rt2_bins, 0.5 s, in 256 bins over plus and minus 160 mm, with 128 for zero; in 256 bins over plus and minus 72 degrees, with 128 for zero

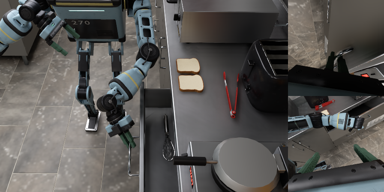R 406 -41 1056, 19 72 -66, 96 -29 -4, 110. L 746 228 783, 56 50 -67, -1 80 59, 12. Camera 1447 268 1824, -69 1 -72, 0 100 1

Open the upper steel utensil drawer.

0 128 128 128 128 128 128 0 129 36 128 108 128 128 255
